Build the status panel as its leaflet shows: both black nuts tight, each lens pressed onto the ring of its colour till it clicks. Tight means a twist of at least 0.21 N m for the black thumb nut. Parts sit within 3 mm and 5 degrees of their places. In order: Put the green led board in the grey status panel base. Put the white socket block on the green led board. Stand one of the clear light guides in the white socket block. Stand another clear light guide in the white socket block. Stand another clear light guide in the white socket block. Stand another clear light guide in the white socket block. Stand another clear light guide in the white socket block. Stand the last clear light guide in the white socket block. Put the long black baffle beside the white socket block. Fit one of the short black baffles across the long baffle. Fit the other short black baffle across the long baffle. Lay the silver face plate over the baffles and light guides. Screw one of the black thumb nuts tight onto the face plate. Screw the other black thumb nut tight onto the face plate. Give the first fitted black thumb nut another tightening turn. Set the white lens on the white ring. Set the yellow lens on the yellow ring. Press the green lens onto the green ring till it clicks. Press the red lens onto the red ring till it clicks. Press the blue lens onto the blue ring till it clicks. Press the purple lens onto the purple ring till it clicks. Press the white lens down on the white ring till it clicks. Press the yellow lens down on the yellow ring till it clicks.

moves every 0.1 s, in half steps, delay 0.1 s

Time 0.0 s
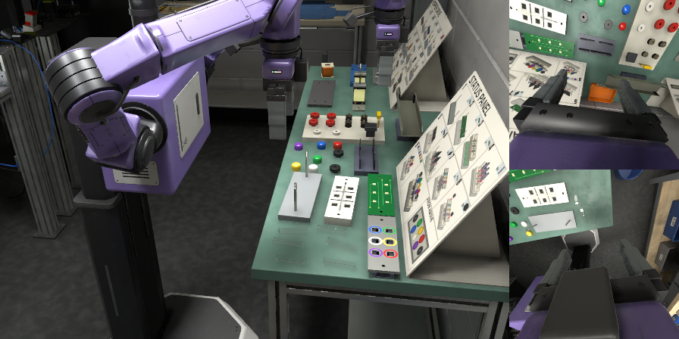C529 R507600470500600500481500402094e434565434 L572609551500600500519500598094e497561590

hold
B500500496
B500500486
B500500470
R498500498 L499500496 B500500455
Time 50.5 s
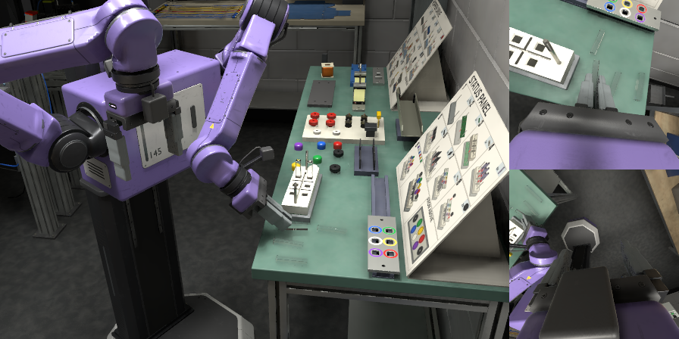C529 R452600438500600500432500426094e371565446 L509659480568573495493500400010e504563540

L512382536504506549500e602474630
L513376545507506558500e605488641
L514376551507508566500e603508640
L513386555510508575500
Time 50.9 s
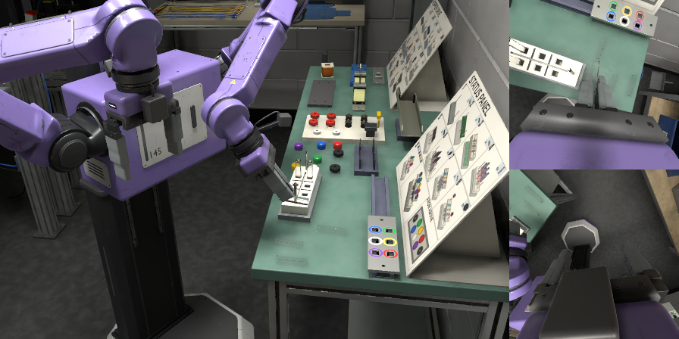C529 R452600438500600500432500426094e371565446 L511642485548588495490500401010e519560560

L515406559513510581500
L516430563514510585500
L516458565516510588500
L515482567516510588500
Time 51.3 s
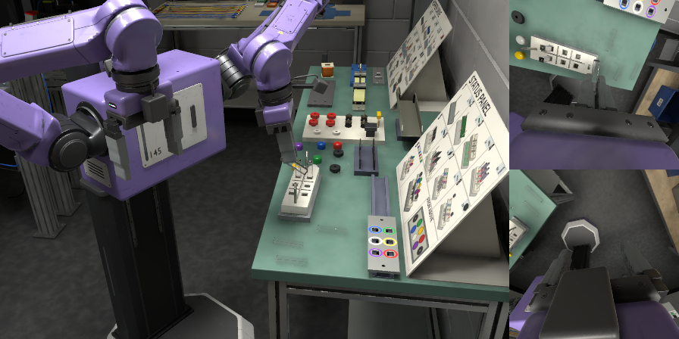C529 R452600438500600500432500426094e371565446 L513627494508600499485500401010e532567577

L515502567518510588500
L515514567518510588500
L516522565518510586500e549580532
L516524563519510580500e541574523
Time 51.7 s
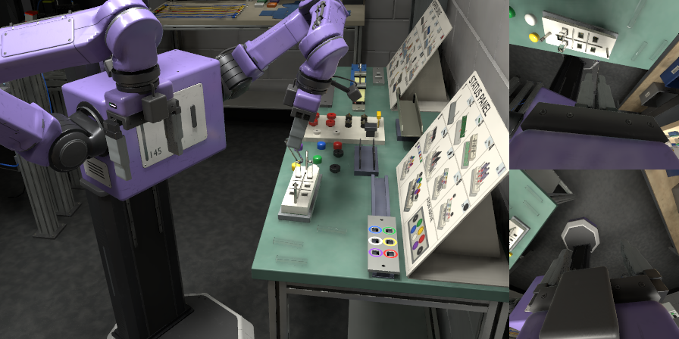C529 R452600438500600500432500426094e371565446 L515627505463593508480500402010e540578585

L514522553516508565500
L512518540512506549500
L506510523507504530500
hold
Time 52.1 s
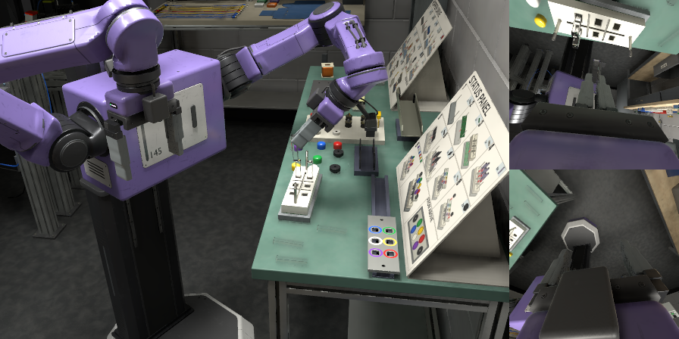C529 R453600438500600500432500426094e371565446 L517630512435574516476500403010e544586587

L501502504503502507500
hold
hold
hold
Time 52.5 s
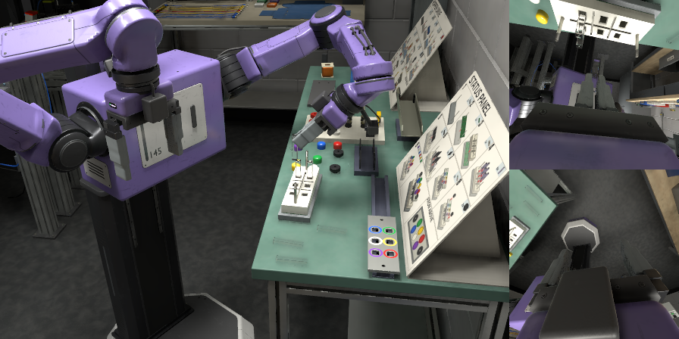C529 R452600438500600500432500426094e371565446 L517631513432571518475500403010e544586587

L500520500
L500540502
L500566502
L500580500498498500500
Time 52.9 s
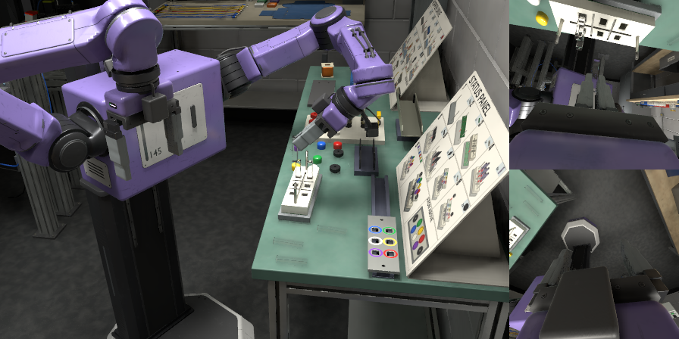C529 R452600438500600500432500426094e371565446 L517634513431570518475500403010e545588586

L500576500
L498560500
L498538500
hold
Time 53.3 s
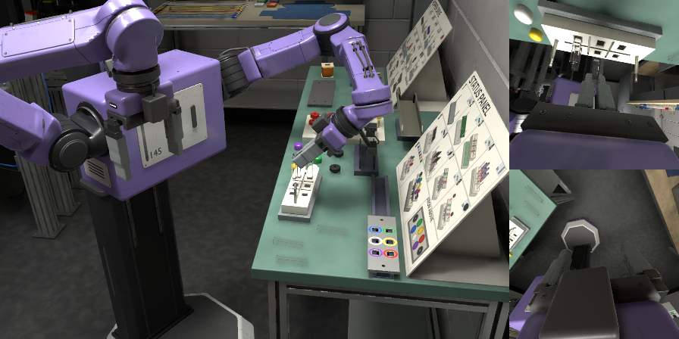C529 R452600438500600500432500426094e371564446 L517645513431571517475500403010e547592586

hold
hold
hold
hold
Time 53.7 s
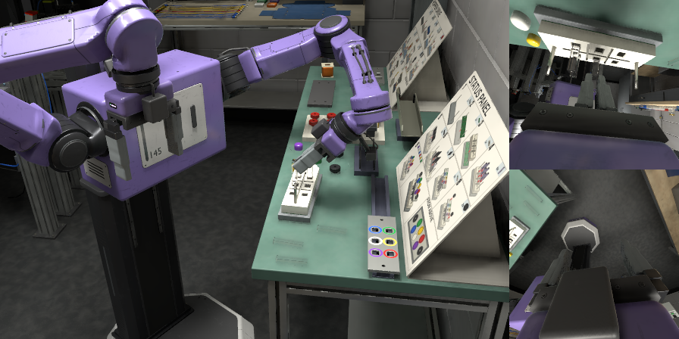C529 R452600438500600500432500426094e371565446 L517647513431571517475499403010e547593586

L502502500
L502504500502500500500
L502508500
L502510500
L500512500
L500514500
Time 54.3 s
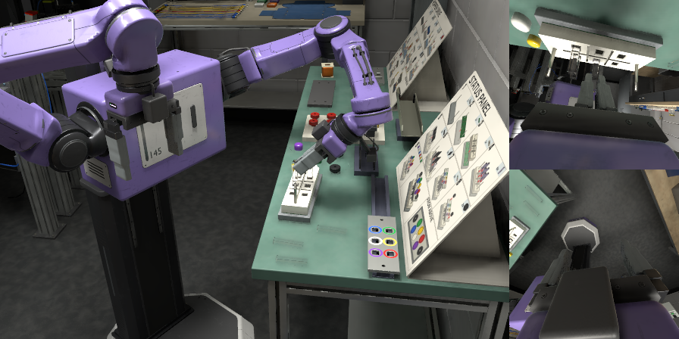C529 R452600438500600500432500426094e371565446 L517648513431571518475500403010e547593586

L500514500
L500516500
L500516500
L500514500
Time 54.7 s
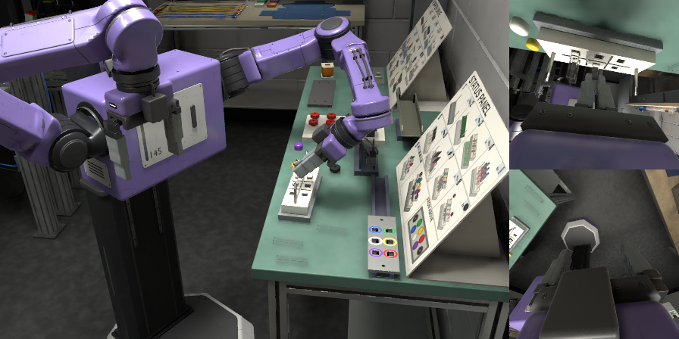C529 R452600438500600500432500426094e371565446 L517650513431571518475500403010e547594585

L500512500
L500510500
hold
hold
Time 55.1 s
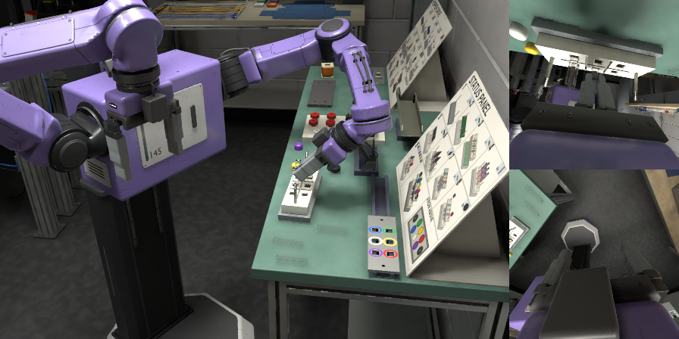C529 R452600438500600500432500426094e371564446 L517652513431571518475500403010e547595585

hold
L500502500500500498514
L500502500500500498509
hold
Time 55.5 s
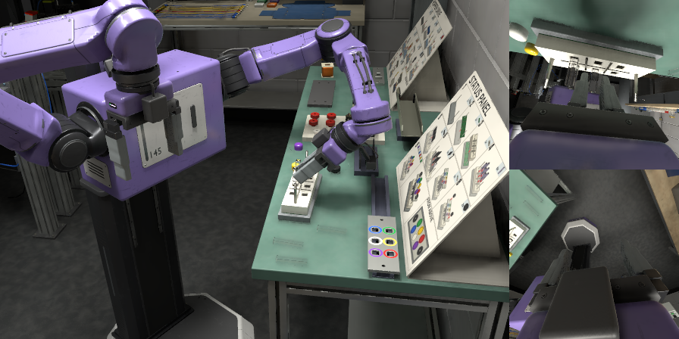C529 R452600438500600500432500426094e371565446 L517652513432571518475501403024e547595585

hold
hold
L500500502500500500505
hold
hold
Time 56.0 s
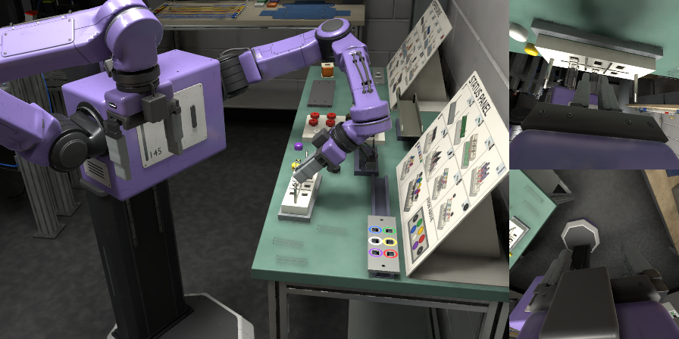C529 R452600438500600500432500426094e371565446 L517652514432571518475501403019e547594585

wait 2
L500490500
L500478500
L498454500
L498434498498500498500e493478505
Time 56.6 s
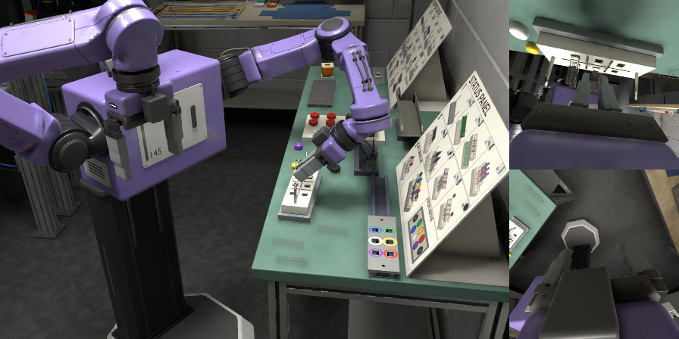C529 R452600438500600500432500426094e371565446 L517650514432571518476501403019e547593586

L496424489498502489500
L493426479493502479500
L486448459488502460500
L481472442483504443504
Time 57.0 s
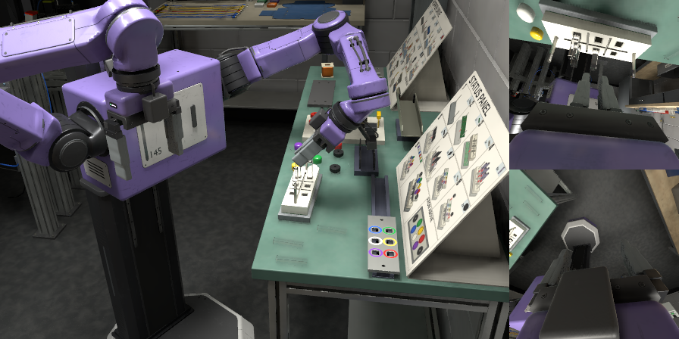C529 R452600438500600500432500426094e371564446 L517639511439577516475500403019e545588585

L477492427479504428500
L477500419477504419500
L477504415475504417500e455434438
L478506413473504415500e448434431
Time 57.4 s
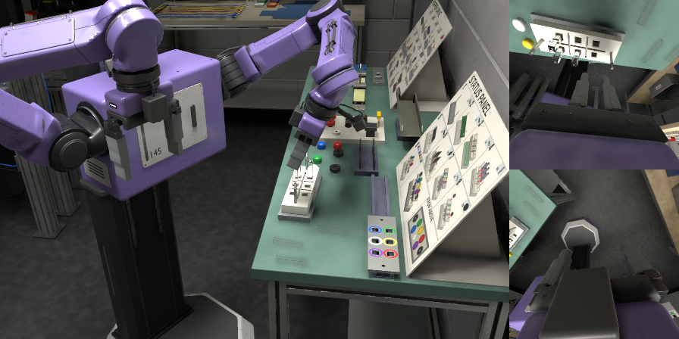C529 R452600438500600500432500426094e371564446 L513638500474596508473501404023e540578578

L478512411471504414500e440436423
L478520411471504414500e427436413
L478534411469506414500e413440401
L478548411469506414500e399450388
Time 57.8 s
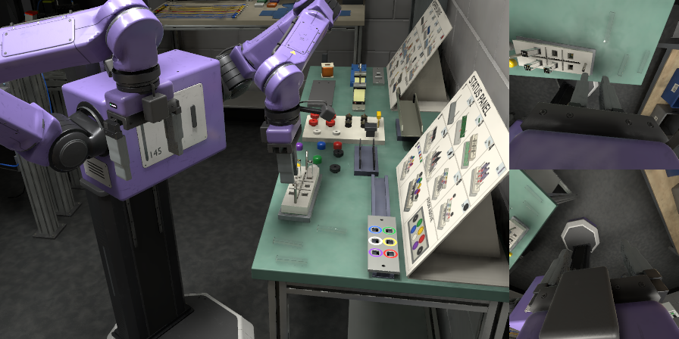C529 R452600438500600500432500426094e371564446 L510641486519598496471501404023e530568565

L475562415471506416500e385462376
L477568419472506422500e373480372
L478562434476506435500e383494388
L484550451480504450500
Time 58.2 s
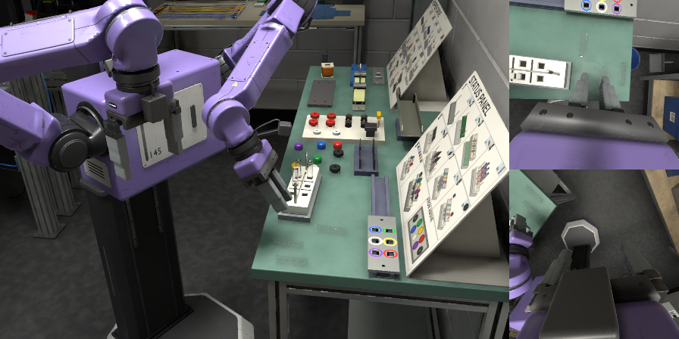C529 R452600438500600500432500426094e371564446 L507650474557580483469502405023e512563545

L491532470
L496518485492502485500
hold
hold
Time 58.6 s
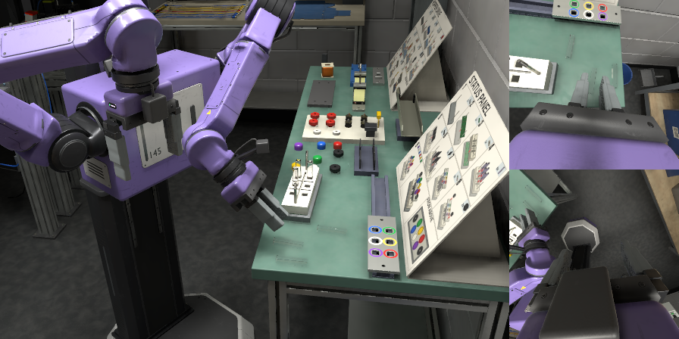C529 R452600438500600500432500426094e371564446 L506654470567571478468500405023e504564539

hold
hold
L500514500
L502528500
L502546500500502500500
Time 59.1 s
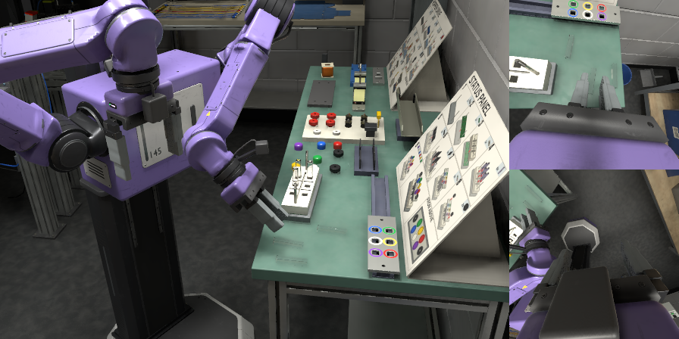C529 R452600438500600500432500426094e371564446 L506655470567571478468500405023e504565538

L502554500
L500550502
L500538502e501520482
hold
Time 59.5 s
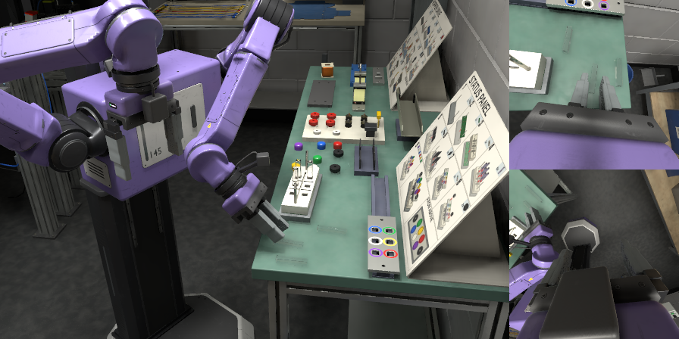C529 R452600438500600500432500426094e371564446 L506663470567571477467500405023e503568534

hold
hold
hold
L500500500
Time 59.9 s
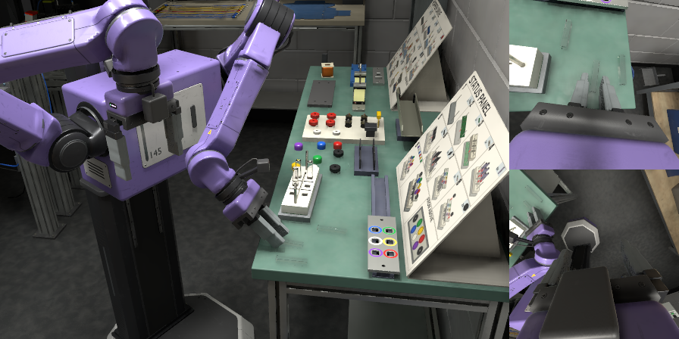C529 R452600438500600500432500426094e371565446 L506665470567571477467500406023e504569534

hold
L500500500500500500477
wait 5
L500494500
L500484500
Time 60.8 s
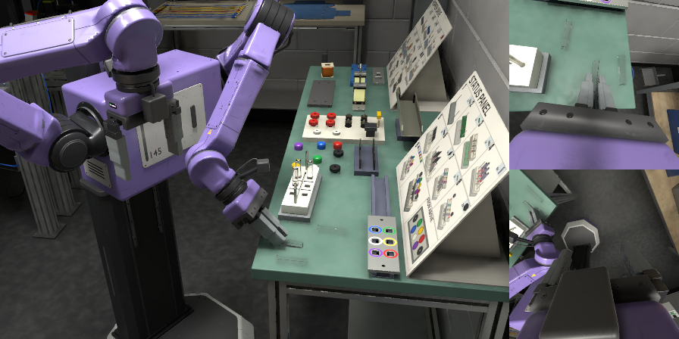C529 R452600438500600500432500426094e371565446 L506665470567571477467500406010e504569534

L503464505501500504500
L506442511504500511500
L512418524508498524500e559468574
L517398535513498534500e579470598
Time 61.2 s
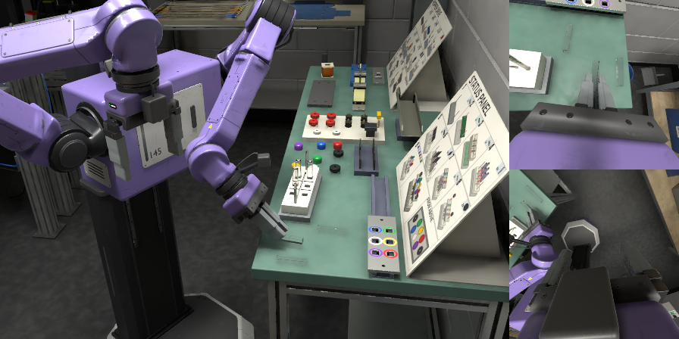C529 R452600438500600500432500426094e371565446 L506659471565573478467500406010e507565539

L521384546517496547500e592478616
L526378555520496554500e591490624
L528378561522496562500e588504622
L529386568523496569500
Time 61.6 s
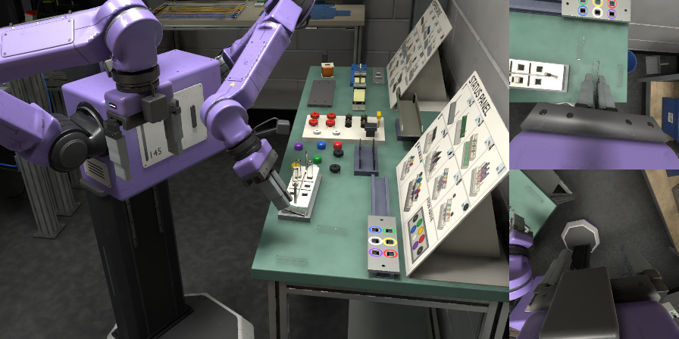C529 R452600438500600500432500426094e371565446 L510642477546587485469500405010e521563558

L530406574526496577500
L532428580527496581500
L533456582527496585500
L535480583526496587500
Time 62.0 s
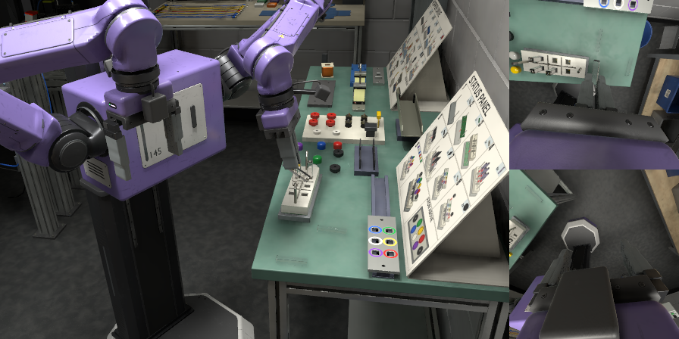C529 R452600438500600500432500426094e371565446 L514628489509600497471500404010e531567572

L535500583526496587500
L535512583526496587500
L535520581527496585500e548574538
L534524575523496581500
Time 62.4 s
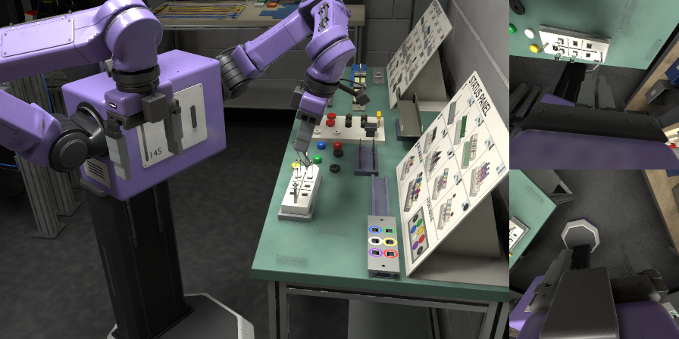C529 R452600438500600500432500426094e371565446 L519627501464593510473500404010e540577581

L528522561520496566500
L523520546514498551500
L514512529509500532500
hold
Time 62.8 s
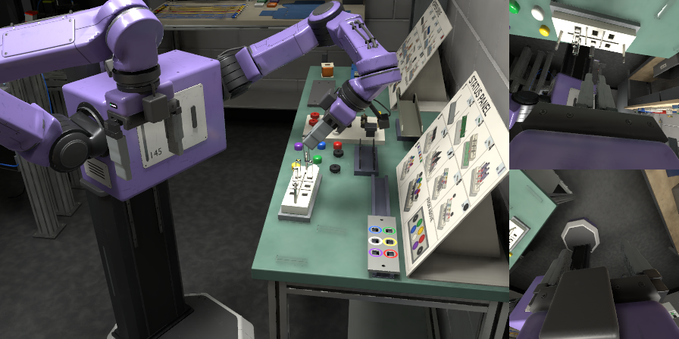C529 R453600438500600500432500426094e371565446 L523630511434574516475500403010e544585584

L501502504503500507500
hold
hold
hold
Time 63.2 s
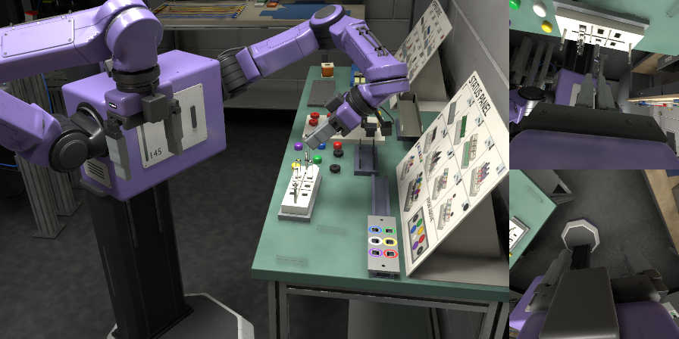C529 R452600438500600500432500426094e371565446 L524631512431570518475500403010e544586584

L500520500
L500540500
L500566500500500498500
L502580500
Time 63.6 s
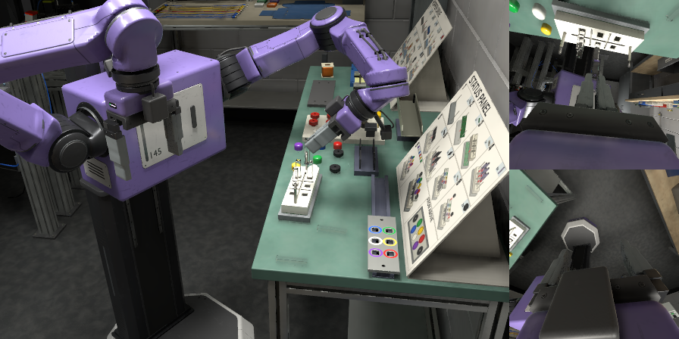C529 R452600438500600500432500426094e371565446 L524635512431570518475500403010e545587584

L502576502
L502560502
L500538502
hold
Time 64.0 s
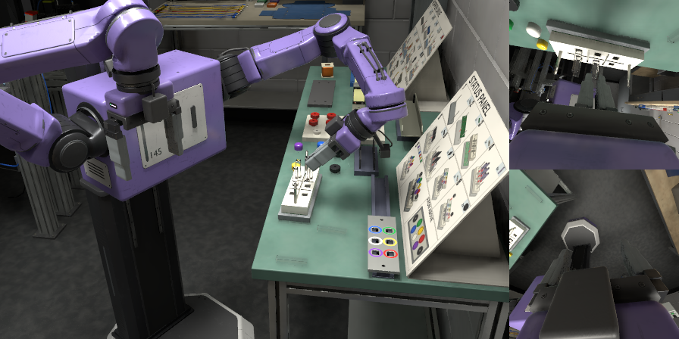C529 R452600438500600500432500426094e371565446 L524646512431571518475501403010e546591583

L498508500498500500500
hold
hold
hold
hold
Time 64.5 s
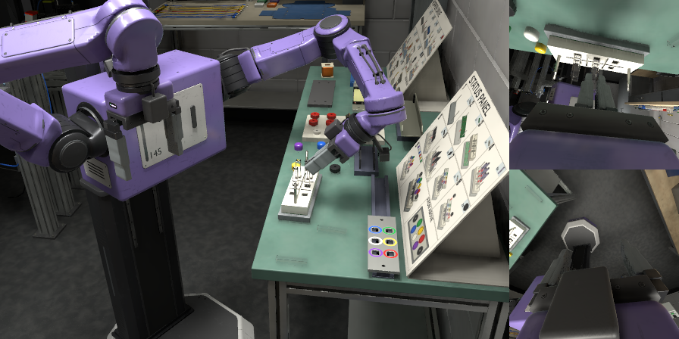C529 R452600438500600500432500426094e371565446 L524647512432571517475500403010e546592583

L500502500
L502504498
L502508498
L500510498
L500512500
L500514500
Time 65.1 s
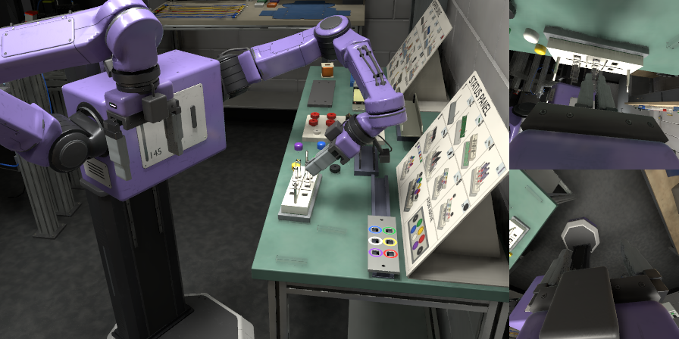C529 R452600438500600500432500426094e371565446 L524648512432571517475500403010e547592583

L500516500
L500516500
L500514500
L500514500
